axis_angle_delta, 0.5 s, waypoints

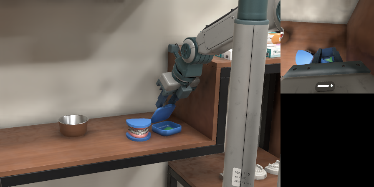R 406 453 85, 34 49 -80, 82 -57 0, 36. Camera -761 47 455, 89 37 -27, 39 -92 1

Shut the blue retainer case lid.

position: -1.8 -2.4 -3.8; gripper: 3.6
